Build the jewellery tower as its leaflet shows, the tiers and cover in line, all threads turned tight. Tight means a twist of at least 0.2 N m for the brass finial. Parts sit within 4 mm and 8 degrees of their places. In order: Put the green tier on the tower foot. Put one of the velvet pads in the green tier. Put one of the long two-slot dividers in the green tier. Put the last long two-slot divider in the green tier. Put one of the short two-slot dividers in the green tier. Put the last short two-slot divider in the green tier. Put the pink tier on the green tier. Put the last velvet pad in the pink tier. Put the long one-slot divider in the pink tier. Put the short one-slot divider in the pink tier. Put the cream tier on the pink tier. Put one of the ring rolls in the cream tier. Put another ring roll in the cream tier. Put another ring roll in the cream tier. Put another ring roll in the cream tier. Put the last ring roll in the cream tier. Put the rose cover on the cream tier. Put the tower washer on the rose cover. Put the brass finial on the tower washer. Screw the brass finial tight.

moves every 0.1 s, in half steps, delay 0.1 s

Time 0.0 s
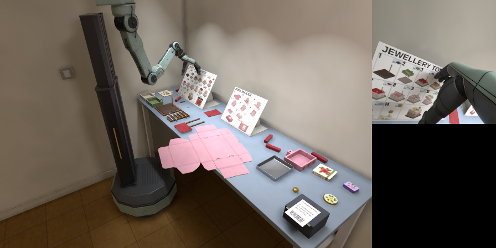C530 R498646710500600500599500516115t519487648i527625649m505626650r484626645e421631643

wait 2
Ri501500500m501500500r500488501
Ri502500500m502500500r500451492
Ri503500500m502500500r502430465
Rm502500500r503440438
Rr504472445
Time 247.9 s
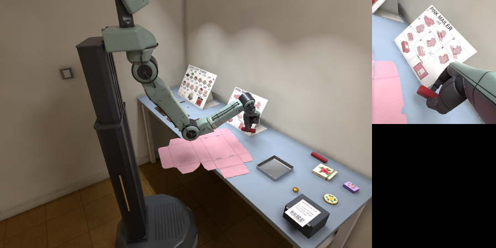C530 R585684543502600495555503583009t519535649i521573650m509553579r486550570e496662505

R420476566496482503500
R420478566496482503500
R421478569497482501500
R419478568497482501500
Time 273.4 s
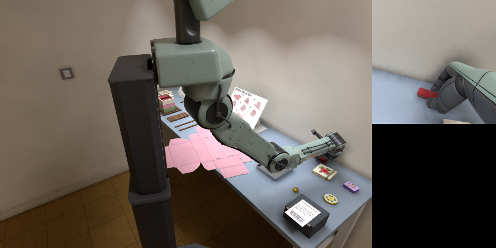C530 R675702490483591537591500541009t519535649i521575651m508552590r487549580e579645421

R500498500t501506499i501493498m500499496r500500496
R500488500t501507498i501494498
R500478500m500500496r500500496
R498472499500498500500m500500496r500500497
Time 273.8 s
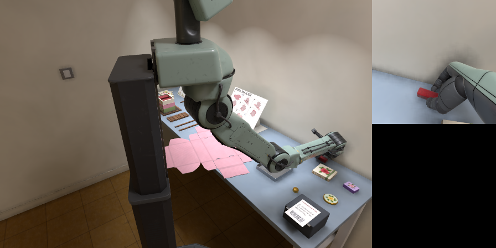C530 R675700490484591537591500541008t520536649i521573650m508552586r487549576e579646421

R500472500m500500496r500500497
R500484500m500500496r500501497
R500494500
Rm500500497r500501497
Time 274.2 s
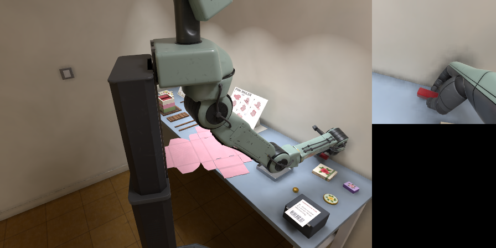C530 R675696490483591537591500542008t520536648i521574650m508552581r487550572e578646420

hold
Rm500501498r500501498
hold
hold
R488490507500502500500
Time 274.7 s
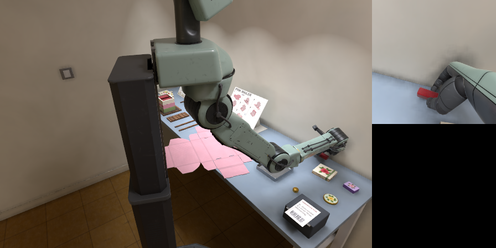C530 R675696490483591537591500542008t520536648i521574650m508553578r486551569e579646420

R470480517
R446474530502504501500
R427470543501506503500
R416466546501506503500
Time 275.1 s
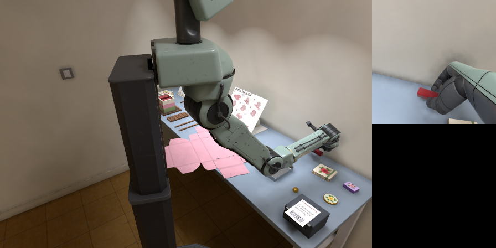C530 R666691494484591538592500539008t520536648i521574650m508553578r486551569e573650421

R412464549502506501500
R412464549501506503500
R412464549501504503500
R412464551501504503500
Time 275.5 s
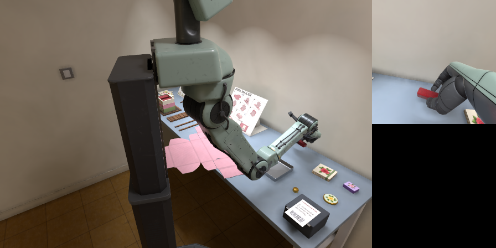C530 R647683505486591540594500534008t520536648i521574650m508553578r486551569e560658424

R412464551501506503500
R412464551501506503500
R412466549501504503500
R414464550501504503500
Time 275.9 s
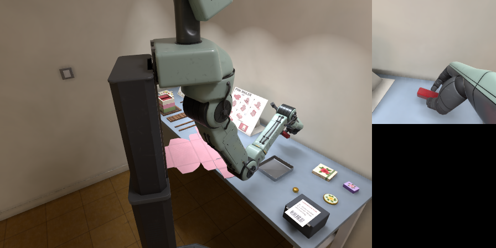C530 R628675516487590541596501530008t520536648i521574650m508553578r486551569e550662427

R412464551501506503500
R412464551501506503500
R412464549499506502500
R412464549500506500500
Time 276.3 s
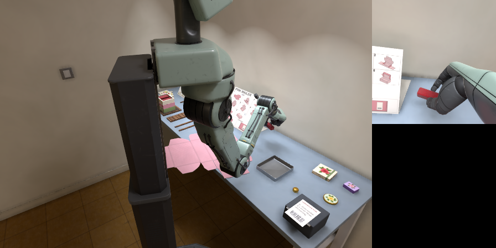C530 R609667527488590543597501525008t520536648i521574650m508553578r487551569e543662432

R412464549502504501500
R418466547501504503500
R427468543501504503500
R445476532501504503500
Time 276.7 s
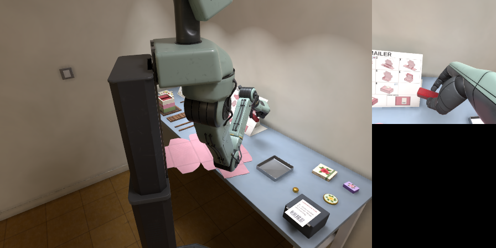C530 R588659539490589544598501520008t520536648i521574650m508553578r486551569e535660441

R464486520
R482492509
hold
hold
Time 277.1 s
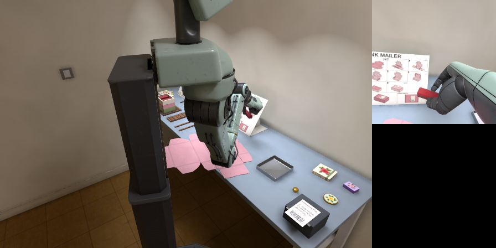C530 R583657541490589544598502519008t520536648i521574650m508553578r486551569e533660444

hold
B499500498
B497500492
B494500484
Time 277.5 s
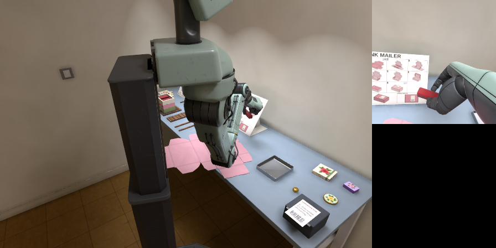C530 R584657541490589544598502519008t520536648i521574650m508553578r487551569e533660444

B491500475
R501500498 B489500467
B486501460
R501500498 B483501453
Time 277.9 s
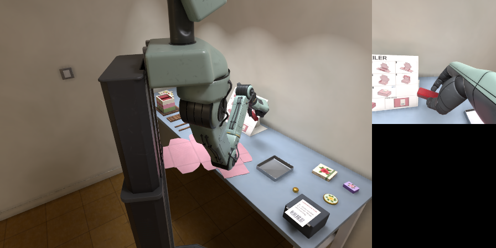C530 R594657530494589545600502509008t520536648i521574650m508553578r487551569e533660438

R501498498 B481501448
B480501444
B478501440
R501500498500502500500 B477501437
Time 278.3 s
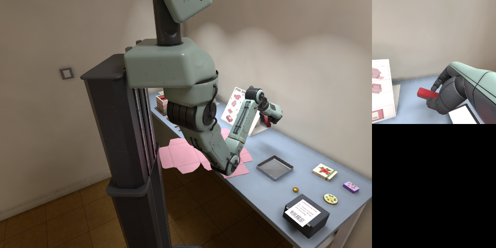C530 R607657510502589545600502491008t520536648i521574650m508553578r486551569e532660430

B477501435
B477502434
B477502435
B477501439
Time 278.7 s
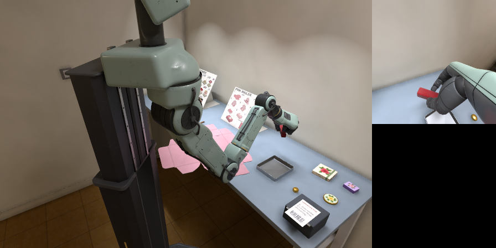C530 R617657486510589544596502473008t520536648i521574650m508553578r486551569e530660422

B478501442
R499500502 B480501444
B482501449
B484501456
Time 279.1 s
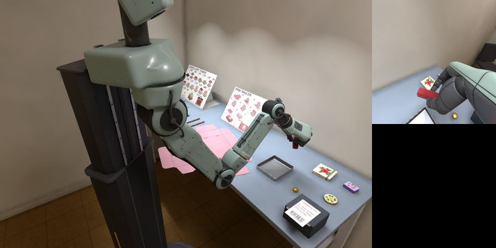C530 R623657462518589542590502456008t520536648i521574650m508553578r486551569e525660414

B487501462
R499500502 B489501470
B492501478
R501500503 B495500486
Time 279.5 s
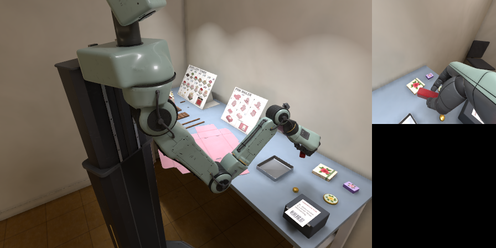C530 R624657447522589540585502447008t520536648i521574650m508553578r487551569e522660410

R501500503
hold
hold
hold
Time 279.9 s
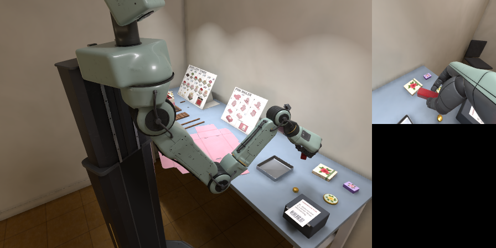C530 R624657445523589539584502446008t520536648i521574650m508553578r486551569e521660409

hold
B499500499
B495500496
B489500491
B483500487
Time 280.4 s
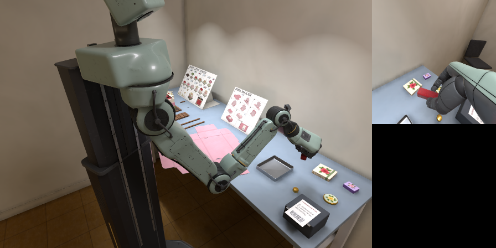C530 R624657444523589539583503445008t520536648i521574650m508553578r486551569e520659409

B477500483
B472500479
B467501474
B462501470
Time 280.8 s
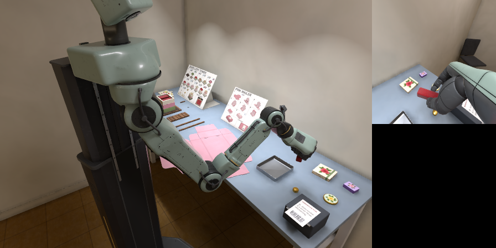C530 R616657439526589537579502439008t520536648i521574650m508553578r486551569e510659412

R499498497 B457501468
R498498499 B453501464
B449502459
B446502457
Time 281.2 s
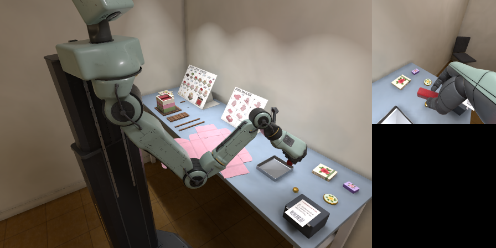C530 R605657434529589535573502432008t520536648i521574650m508553578r486551569e499659416

B443502456
B441503453
B439503451
B437503452
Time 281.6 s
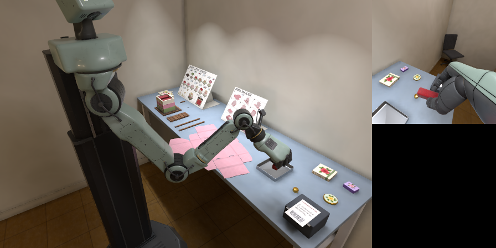C530 R588657427534589530562502422008t520536648i521574650m508553578r486551569e481659425

R500500500 B436503451
B435503449
B435503450
B436503450
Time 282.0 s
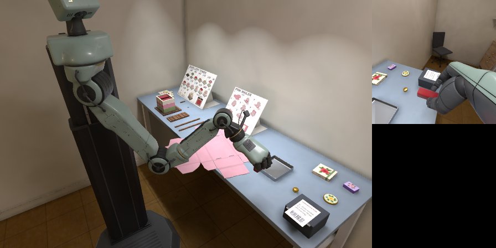C530 R568657424538589524550502413008t520536648i521574650m508553578r486551569e462660438

B437503451
B439503452
B441503454
B444503457
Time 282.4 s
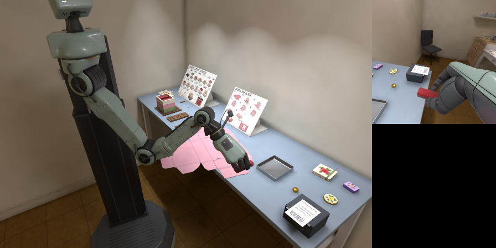C530 R547656424542589518534502406008t520536648i521574650m508553578r486551569e443660457

B446503459
B450502462
B454502465
B458502468
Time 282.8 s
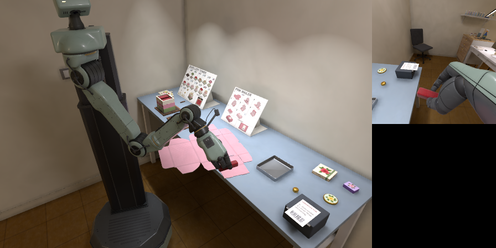C530 R533656426544589513524502403008t520536648i521574650m508553578r486551569e434660469

R501502498 B463502472
B468501476
B473501481
B478501484
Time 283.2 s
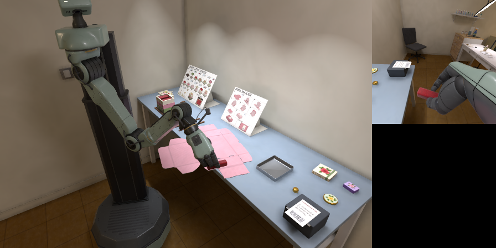C530 R522657428544589509515502401008t520536648i521574650m508553578r486551569e427660480

R502500501 B484501488
B490501493
hold
B499501499
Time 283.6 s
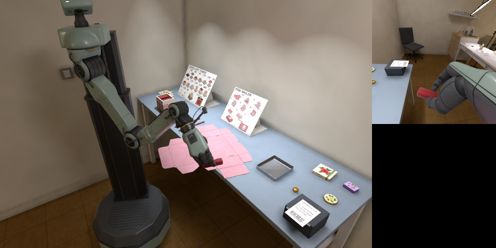C530 R519656431545589508512502401008t520536648i521574650m508553578r486551569e425660486

B498501503
B496501508
B495501515
B493501520
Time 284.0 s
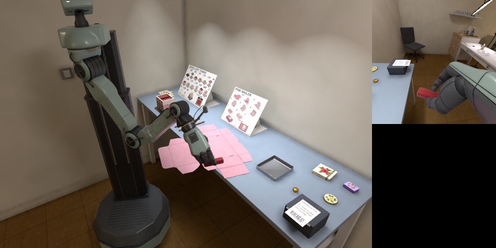C530 R521657434545589509514502401008t520536648i521574650m508553578r486551569e425660488

R502500501 B491500525
B490500531
B488500535
B486500539
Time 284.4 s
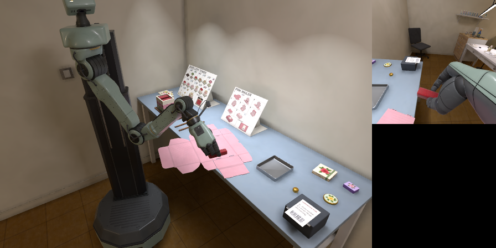C530 R527657450544589512522502402008t520536648i521574650m508553578r486551569e428659495

R499500502 B485500545
B484500549
R501500503 B482500553
B481499557
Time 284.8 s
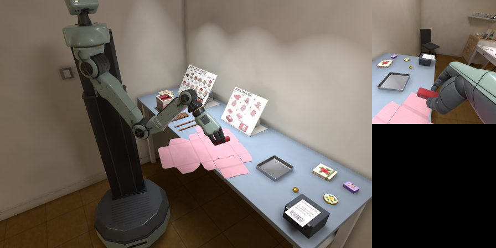C530 R535657476542589517534502406008t520536648i521574650m508553578r486551569e431659508

B480499562
B479499563
B478499566
B477498570
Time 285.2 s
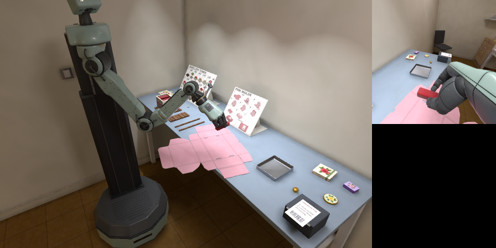C530 R541657518538589525551502414008t520536648i521574650m508553578r486551569e432659531

B476498572
B476498572
B475498573
B475498574
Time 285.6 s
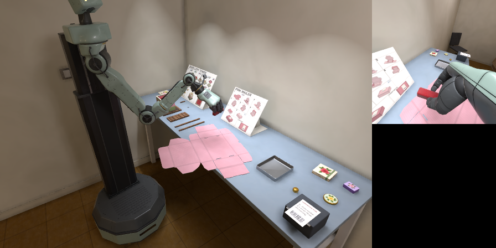C530 R538657557533589531566502425008t520536648i521574650m508553578r486551569e430659548

B475498575
B474497576
B474497575
B474497573
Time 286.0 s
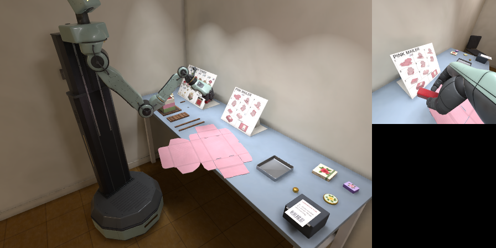C530 R524657610524589538582502444008t520536648i521574650m508553578r486551569e420659576

B475497571
B475497569
B475497567
B476498565
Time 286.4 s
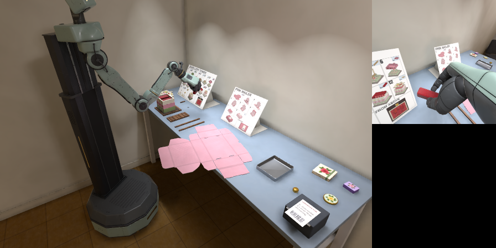C530 R501657651515589543593502463008t520536648i521574650m508553578r486551569e407659596

B477498562
B477498561
B478498559
B480498556
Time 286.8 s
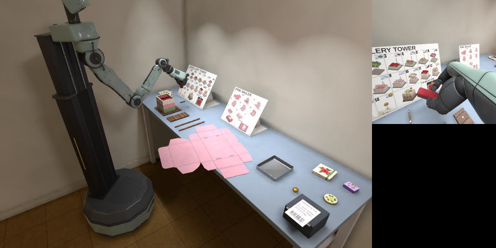C530 R477657679508589545598502479008t520536648i521574650m508553578r486551569e395659607

B481498553
B481498550
B482498547
B484498542
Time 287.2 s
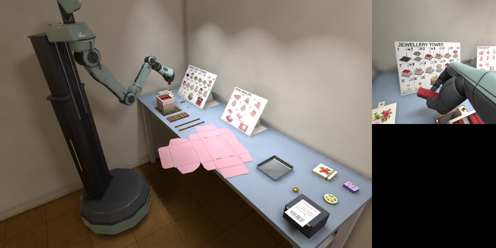C530 R446657705499589545600502497008t520536648i521574650m508553578r486551569e377659620

R501500498 B486498539
B487498536
B489498532
R501498498 B490499527
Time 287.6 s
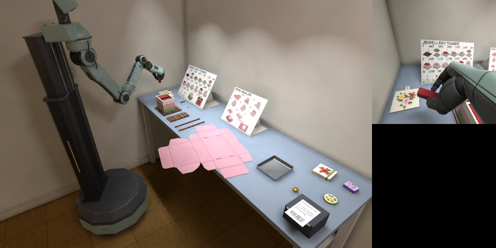C530 R427657716495589545600502507008t520536648i521574650m508553578r486551569e368660624

B492499523
B493499520
B495499516
R503500499 B497499511
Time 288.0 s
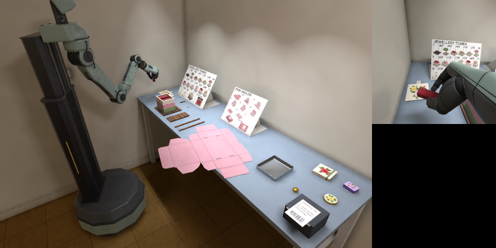C530 R413657723492589544599502514008t520536648i521574650m508553578r487551569e359659628

hold
hold
hold
hold
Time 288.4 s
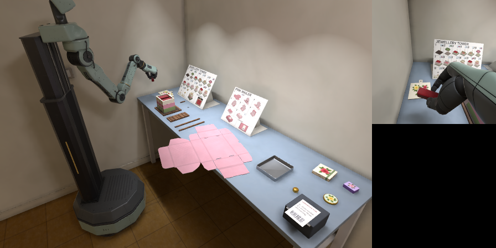C530 R412657723491589544599502515008t520536648i521574650m508553578r486551569e359659628

hold
R508502484500508500500 B500500500
R516506466500520500500
R525510443502532501500
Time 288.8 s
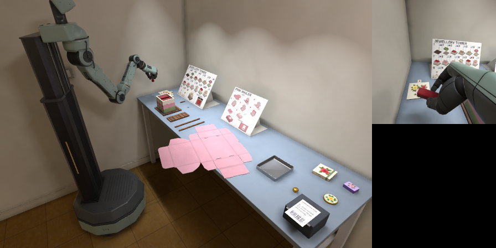C530 R414657721493589545599502511008t520536648i521574650m508553578r486551569e359660627

R533514425502542501500
R538518416503548499500
R541518413500552500500
R542518411500552500500
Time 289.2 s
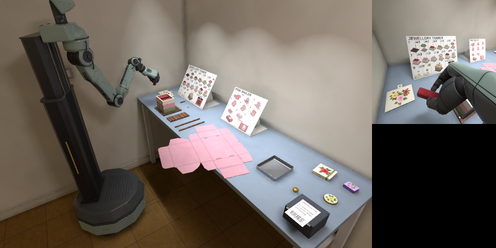C530 R421660705508588547598503478008t520536648i521574650m508553578r486551569e357664621

R541518413500552500500
R541518413500552500500
R542518411501554498500
R541520413501554498500
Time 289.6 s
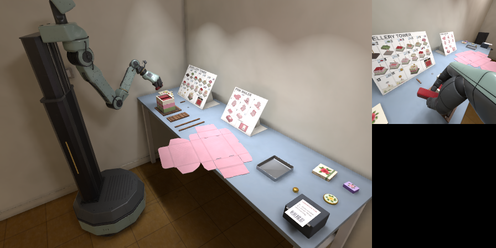C530 R431664685525587541582504443008t520536648i521574650m508553578r486551569e356666616

R542520416500552500500
R540518420500548500500
R537516427498544499500
R524520449498530499500
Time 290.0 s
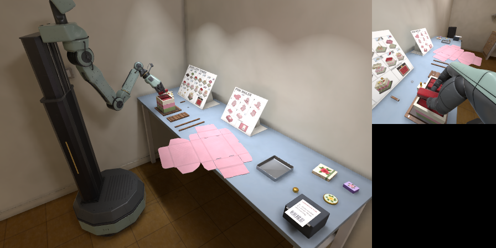C530 R441668666539587531555504417008t520536648i521574650m508553578r486551569e358667613

R511520477500516500500
R504514491
hold
hold
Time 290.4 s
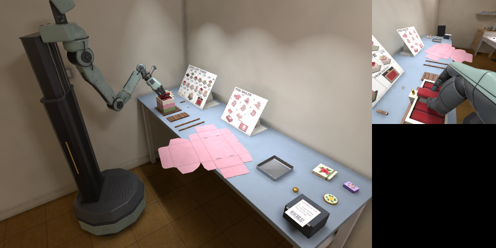C530 R443671661542587526546504411008t520536648i521574650m508553578r486551569e359667612

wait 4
R500506500499500502500
R498512499
R497514496
R496514498499500502500
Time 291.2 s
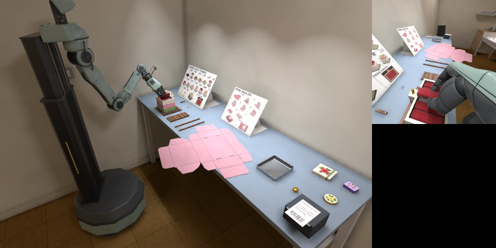C530 R443673661542587526546504411008t520536648i521574650m508553578r486551569e359667611

R500512500497500505500
R504508502494500508500
R502504501
R500502500498500504500
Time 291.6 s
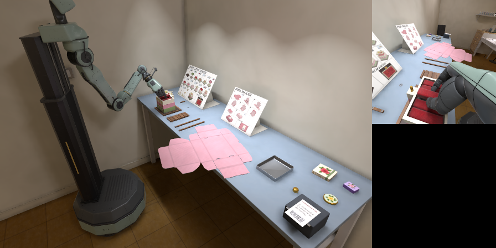C530 R443675661538589523545504411008t520536648i521574650m508553578r486551569e360666612

hold
hold
hold
R502502501500500504500
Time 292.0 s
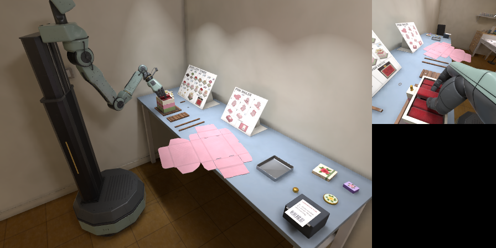C530 R443676661537590523545504411008t520536648i521574650m508553578r486551569e360666612

R502506501499500511500i500496499
Rt500502500i500499500
Rt500499500i500501500
hold
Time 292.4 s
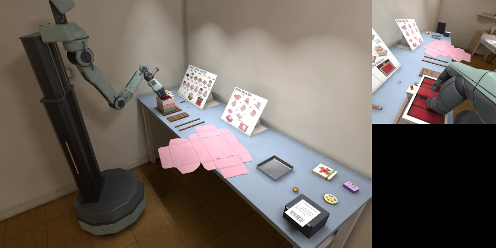C530 R443676661533592522545506411009t520535648i521574650m508553578r486551569e362665614

Rt500499500i500502500
hold
Rt500497500i499505500
Rt501496499i499506500
